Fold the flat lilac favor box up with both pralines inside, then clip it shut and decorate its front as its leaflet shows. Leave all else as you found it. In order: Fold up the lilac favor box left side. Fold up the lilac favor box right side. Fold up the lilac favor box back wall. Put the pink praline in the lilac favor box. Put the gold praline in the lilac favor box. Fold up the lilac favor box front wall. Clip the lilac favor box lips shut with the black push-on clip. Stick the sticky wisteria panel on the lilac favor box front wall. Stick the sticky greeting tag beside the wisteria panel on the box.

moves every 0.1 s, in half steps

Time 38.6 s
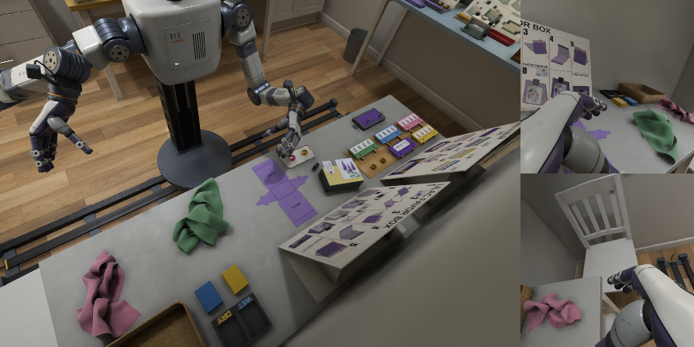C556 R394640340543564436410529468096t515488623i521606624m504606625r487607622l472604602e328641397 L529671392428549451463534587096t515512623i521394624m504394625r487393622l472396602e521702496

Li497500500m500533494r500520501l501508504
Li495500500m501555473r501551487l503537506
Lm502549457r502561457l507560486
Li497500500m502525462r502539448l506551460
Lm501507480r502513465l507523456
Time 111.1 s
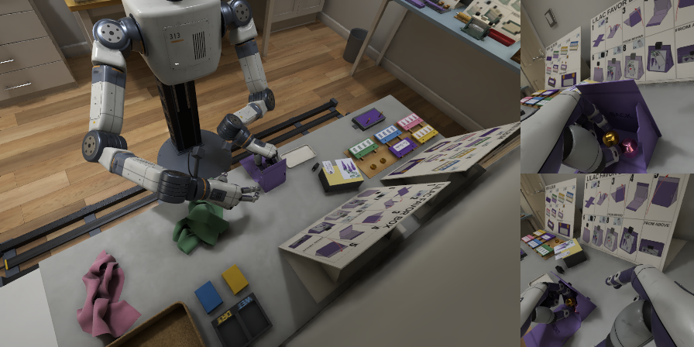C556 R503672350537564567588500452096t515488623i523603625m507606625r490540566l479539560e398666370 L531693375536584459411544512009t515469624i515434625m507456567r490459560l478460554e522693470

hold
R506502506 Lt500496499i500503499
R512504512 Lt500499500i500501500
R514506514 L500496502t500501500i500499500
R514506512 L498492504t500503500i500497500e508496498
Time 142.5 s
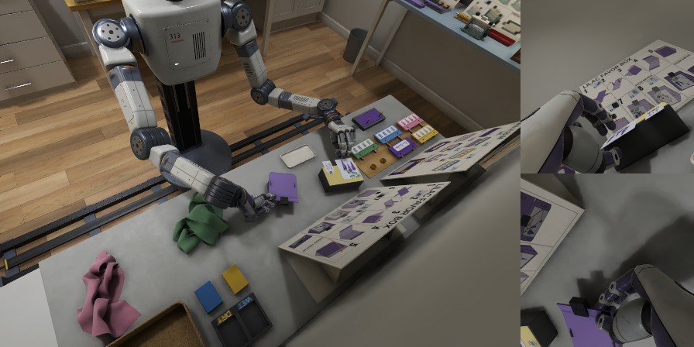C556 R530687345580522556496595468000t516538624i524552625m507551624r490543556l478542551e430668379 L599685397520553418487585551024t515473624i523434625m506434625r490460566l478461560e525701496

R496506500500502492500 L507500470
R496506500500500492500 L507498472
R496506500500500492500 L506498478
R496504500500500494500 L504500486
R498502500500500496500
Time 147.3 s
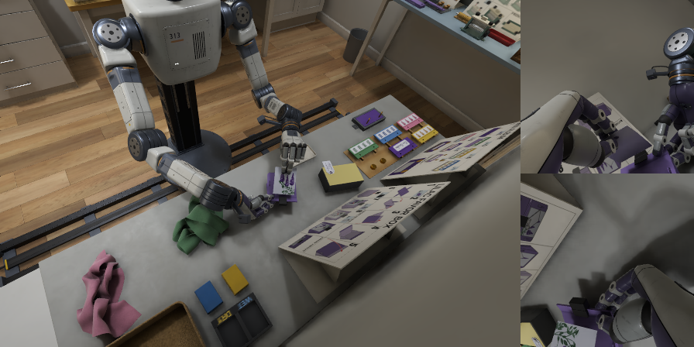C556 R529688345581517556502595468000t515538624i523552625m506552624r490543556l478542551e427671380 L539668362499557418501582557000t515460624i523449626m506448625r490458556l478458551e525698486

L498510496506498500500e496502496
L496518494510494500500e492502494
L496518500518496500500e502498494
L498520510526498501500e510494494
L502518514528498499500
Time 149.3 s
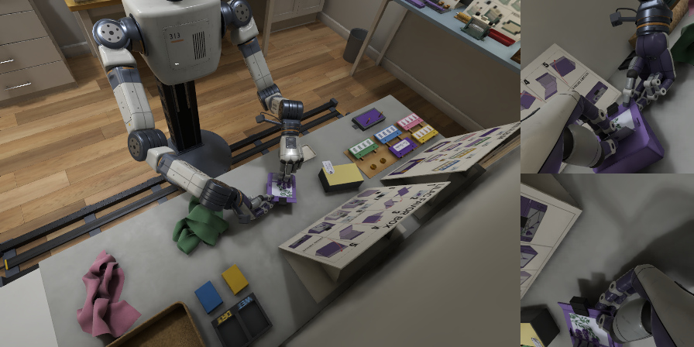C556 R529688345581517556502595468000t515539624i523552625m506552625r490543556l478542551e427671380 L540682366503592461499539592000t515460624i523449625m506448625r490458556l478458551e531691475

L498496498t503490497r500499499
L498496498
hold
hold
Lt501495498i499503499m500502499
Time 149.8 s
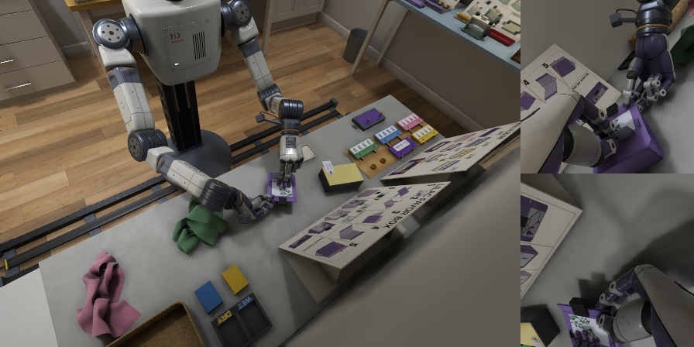C556 R529688345581517556502595468000t515539624i523552625m506552625r490543556l478542551e427671380 L539681365503592461499539592000t515460624i523449625m506448625r490457556l478458551e531691475

Lt499500500i500501500m500501500
Lt500502500i500498500m500498500
Lt500504500i500495500m500495500
Lt500508500i501486501m500492500r500501502l500501501
Lt500509500i500491500m500493500r500502506l501502505
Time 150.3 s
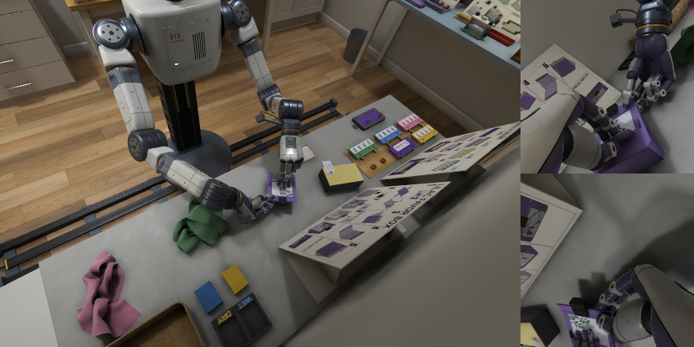C556 R529688345581517556502595468000t515538624i523552625m506552625r490543556l478542551e427671380 L539681365503592461499539592007t515464624i524443626m507443625r490458556l478458551e531691475

Lt500508500r500502506l500501504
Li500501499r500503504l501502504
Rt502511496m499496498 L500500500506500500500r500500504l500501504
L500500498514500500500t501503501l501501504
L500500496518500500500r500499503e530470481
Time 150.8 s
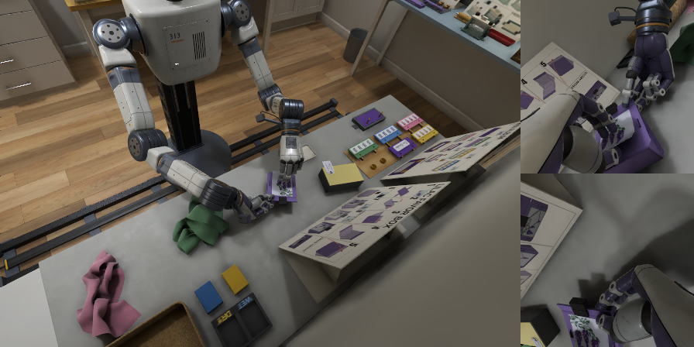C556 R529688345581517556502595468000t515538624i523552625m506552625r490543556l478542551e427671380 L539681365503594465499535594017t515471624i524439625m506439625r490460564l479461558e532689473

L500500494520500500500
L500502496522500500500e526466477
L498500496522502500500t500500501
L500500496520502500500t500499500
L500500494520500500500t500498500
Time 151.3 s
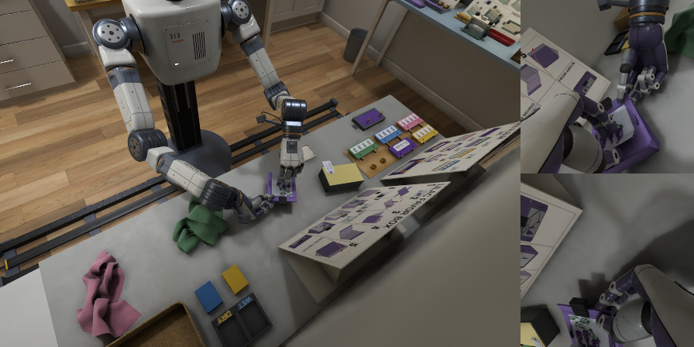C556 R529688345581517556502595468000t515538624i523552625m506552625r490543556l478542551e427671380 L539682365503599483500517599018t515472625i524439625m506439625r490460566l479461559e538681466

L500502494522500500500
L498500494522500500500t500498500e519462474
L500500496520500500500
L502502496520500500500
L498502494520502500500t500499499e509462474
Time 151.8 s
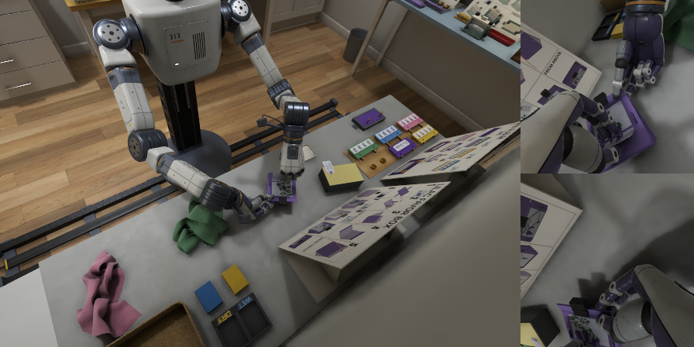C556 R529688345581517556502595468000t515538624i523552625m506552625r490543556l478542551e427671380 L539682364503600502500498600016t515470625i524439625m506439625r490460566l479461559e540672459

L498500494520502500500e516454476
L500502496520500500500
L502502496520500500500t501499500
L500504496516502500500
L498506498508500500500
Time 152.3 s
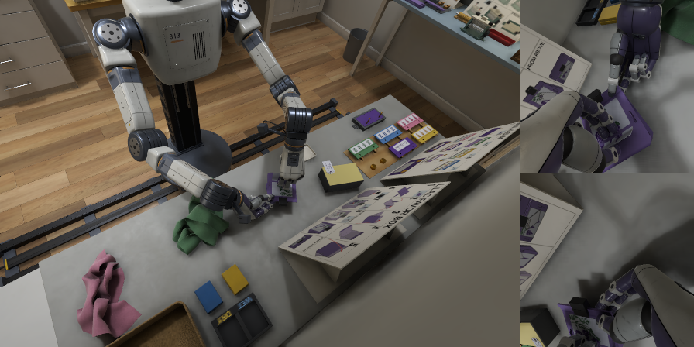C556 R529688345581517556502595468000t515538624i523552625m506552625r490543556l478542551e427671380 L539683364503598520501480598015t515469624i524439625m506439625r490460566l479461559e541663453

L500508500
L500508500t501496500i500501500m500501500
L500508500t501490498i499504499m500504499r500500498l500499498
Lt502485496i499506498m499506498r500500497l500500497
Lt501501501i500498501m500498501r500500501l500500501
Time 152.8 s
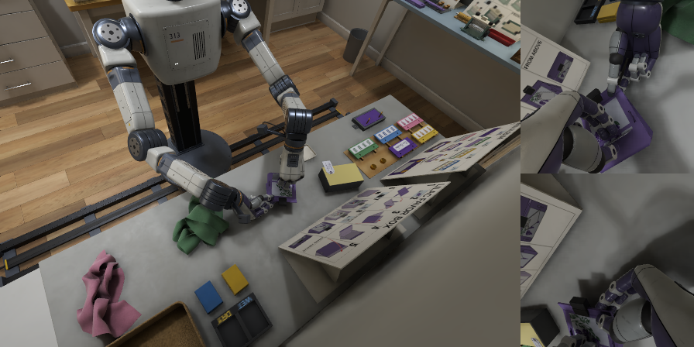C556 R529688345581517556502595468000t515539624i523552625m506552625r490543556l478542551e427671380 L539683364503598521500479598004t515462623i523443624m506443624r490460564l479461557e541663452

Ll500500502
Lt500511503
Lt500510500
Lt499512500
Lt499515501
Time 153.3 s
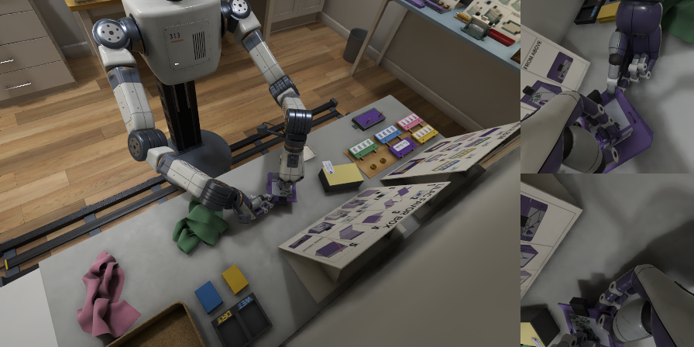C556 R529688345581517556502595468000t515538624i523552625m506552625r490543556l478542551e427671380 L539683363503598520500480598015t515471624i523443624m506440625r490460566l479461559e541663452

Lt498517500i501495501
Rt501511496 Lt497517499
Lt499504499
Lt500496500
Lt501493500
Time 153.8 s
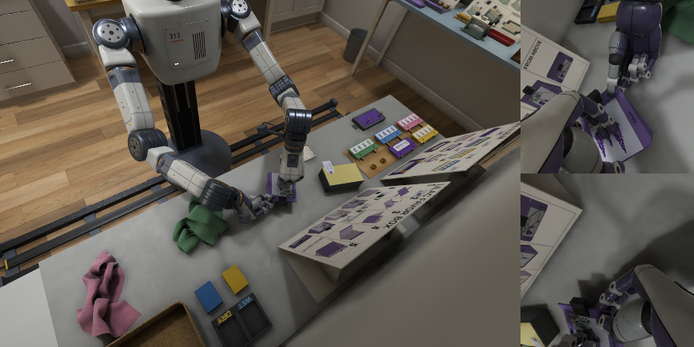C556 R529688345581517556502595468000t515539624i523552625m506552625r490543556l478542551e427671380 L539683364503598520500480598032t512487624i523442624m506439625r490460566l479461559e541663452

Lt501495499
Li500497501
Lt500499500
hold
Li501498501
L500500502
L498488502
L498484512i500498501e516490508
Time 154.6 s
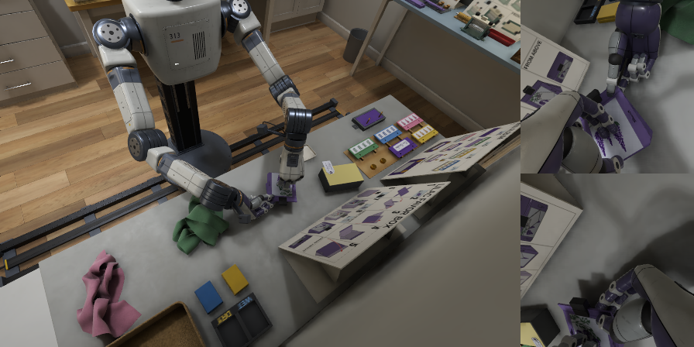C556 R529688345581517556502595468000t515538624i523552625m506552625r490543556l478542551e427671380 L539682364503598521500479598028t513482624i524440625m506439625r490460566l479461559e541663452

L495486530t500502500i500499500e531494527
L497500536t500505500e529502533
L500512524t499506500e514508522
L500518508e504508510
L498516502t500503500
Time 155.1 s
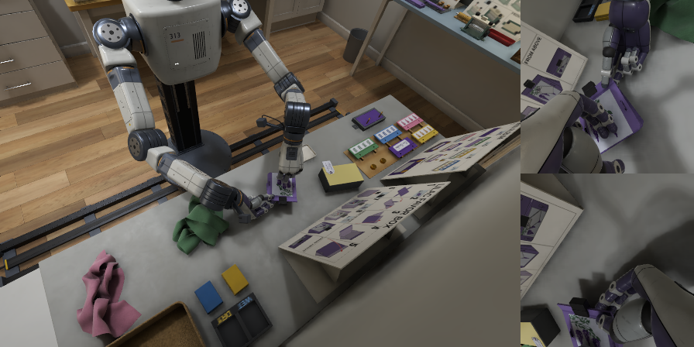C556 R529688345581517556502595468000t515538624i523552625m506552625r490543556l478542551e427671380 L538683370503598520500480598034t513488624i524439625m506439625r490460566l479461559e546663458

L500510500
hold
L500502498
L500488492
L497484468
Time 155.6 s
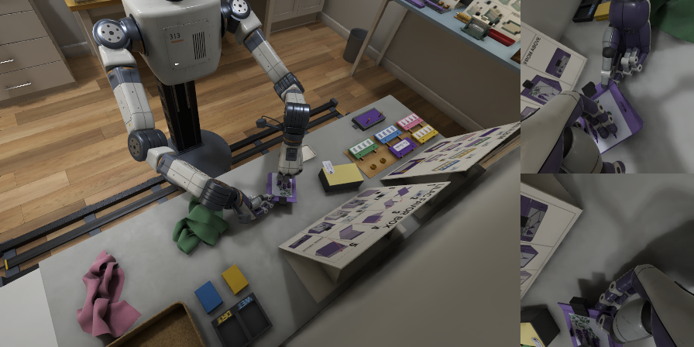C556 R529688345581517556502595468000t515538624i523552625m506552625r490543556l478542551e427671380 L538682369503598521500479598035t513489624i524440625m506439625r490460566l479461559e546663457

L489490436
L487504434t500501500
L495516462
L502520488
L502516500
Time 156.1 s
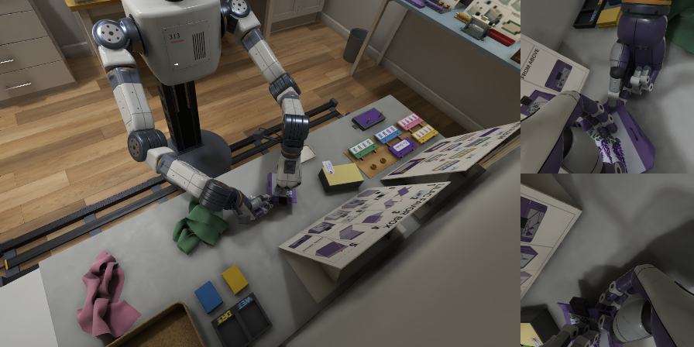C556 R529688345581517556502595468000t515538624i523552625m506552625r490543556l478542551e427671380 L536683358503598521500479598036t513490624i524440625m506439625r490460566l479461559e541658448

L500510502
L500510502i500498501
L502502502
L502486506
L516470516498502498500
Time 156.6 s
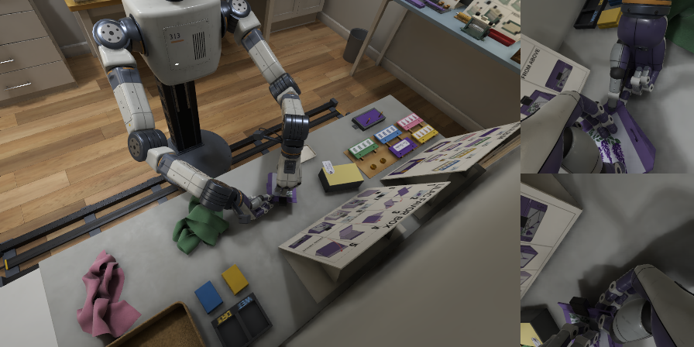C556 R529688345581517556502595468000t515538624i523552625m506552625r490543556l478542551e427671380 L537683358503598521500479598036t513490624i524439625m506439625r490460566l479461559e541658448

L537460533490504498500
L559468551484504500500
L573486565480504500500
L575498567474504499500
L567502563470504501500
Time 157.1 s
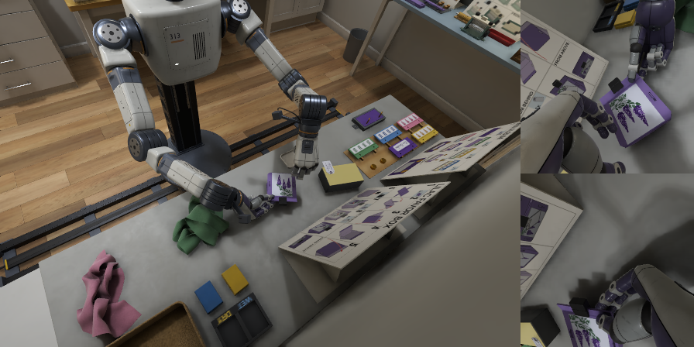C556 R529688345581517556502595468000t515538624i523552625m506552625r490543556l478542551e427671380 L552677370504600505504495600036t513490624i524439626m506439625r490460566l479461559e552664465

L555502557466502501500
L545502549464500501500
L537502543464500503500
L531502537464500503500
L527504535464498503500
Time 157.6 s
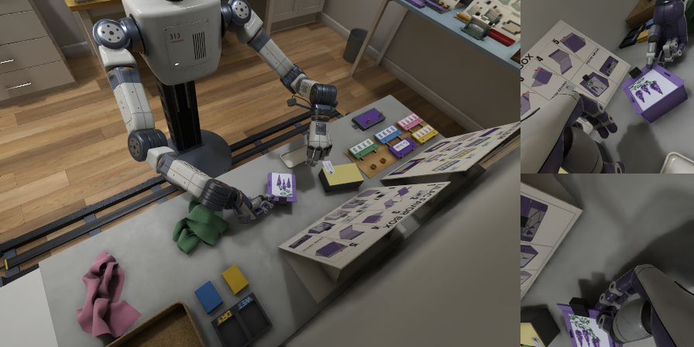C556 R529688345581517556502595468000t515538624i523552625m506552625r490543556l478542551e427671380 L564677381502596473504527596036t513490624i524439626m506439625r490460566l479461559e555675489

L525506533464496501500
L525510531464494501500
L525514529464492499500
L527516529466490499500
Rt500510497i498492497m500495498 L525516527466488497500
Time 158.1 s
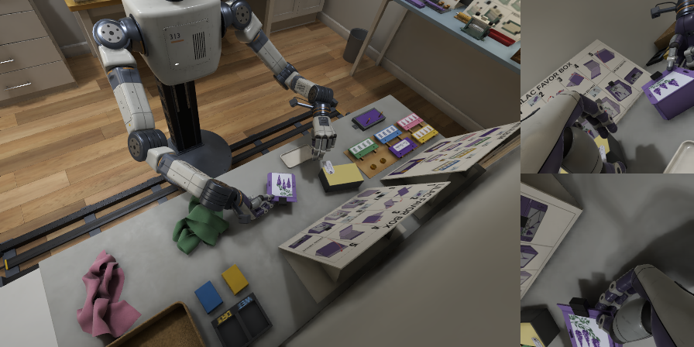C556 R529688345581517556502595468000t515538624i523552625m506552625r490543556l478542551e427671380 L571679388504582443499557582036t513490624i524439626m506439625r490460566l479461559e549685508

L526520523466486497500
L526522521466484497500
Rt501512496i499493497m500496498 L526524521468484497500
L526524521468484497500e459526529
L522520518472484497500
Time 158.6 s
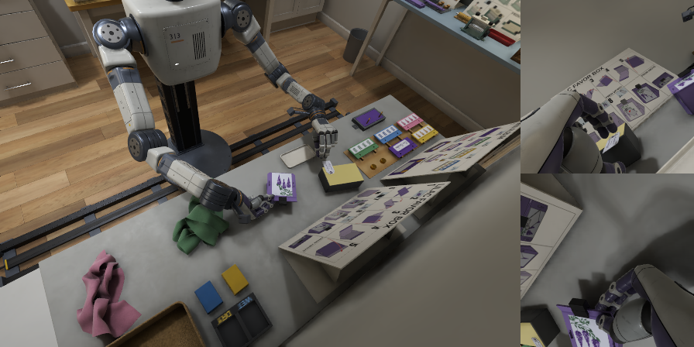C556 R529688345581517556502595468000t514538624i523551625m506552625r490543556l478542551e427671380 L578683393514562423490578561036t513490624i524439626m506439625r490460566l479461559e539692518

L518516512478488498500
L512510508486492498500e492502510
Le496500504
hold
hold
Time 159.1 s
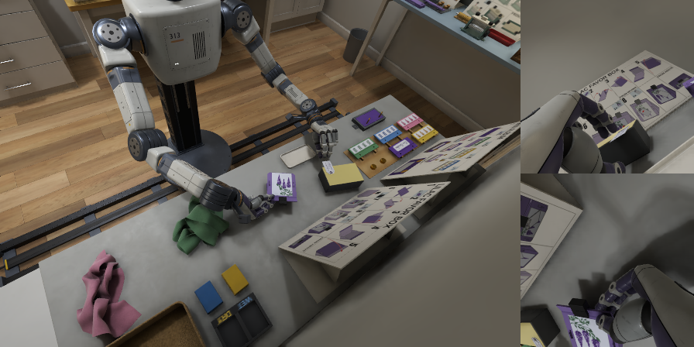C556 R529688345581517556502595468000t514538624i523551625m506552625r490543556l478542551e427671380 L581685395520553418487585551036t513490624i524439626m506439625r490460566l479461559e536694521

L502500486t502489501i500495500m500495500
L507500474t502483501
L509500468t502491500m500497500
L509502470t501495499i500502499m500502499r500500499
L506500476t500496500i500499500m500499500r499500500
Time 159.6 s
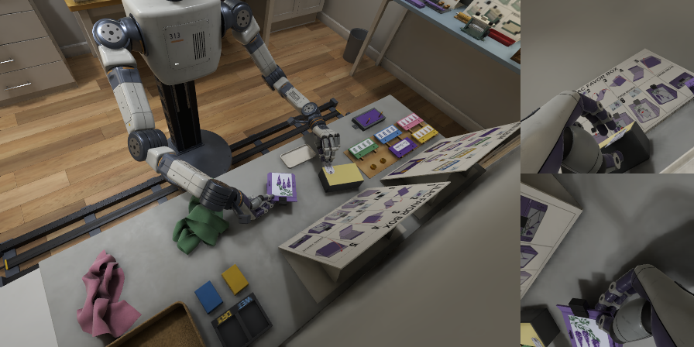C556 R529688345581517556502595468000t514538624i523551625m506552625r490543556l478542551e427671380 L582685389520553418487585551027t515477624i524435625m506435625r490460566l479461559e537694514

L504500484i500499500m500499500r499500500
L502500492t500497500r500500501
Lr501500500
hold
hold
Lt500495500i500505500m500505500
